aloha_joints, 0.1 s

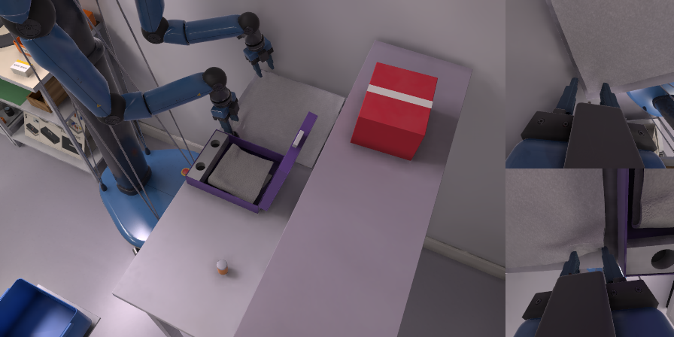R joints -44 7 93 -2 -90 41, 403 83 31, 15 9 -98, 5 -100 -9, 44. L joints 26 -9 110 -1 -85 -58, 398 373 32, 23 13 -96, -51 -83 -23, 44. Torso joints 790. Base. Camera 883 -717 1195, -24 48 -84, 90 44 -1
[0.446, -0.165, 1.922, -0.023, -1.492, -1.009, 0.47, -0.766, 0.126, 1.615, -0.040, -1.567, 0.724, 0.46, 0.790, 0.000, 0.000, 0.000]

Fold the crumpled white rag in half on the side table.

[0.442, -0.157, 1.940, -0.024, -1.517, -1.006, 0.47, -0.762, 0.132, 1.636, -0.039, -1.593, 0.719, 0.46, 0.790, 0.000, 0.000, 0.000]
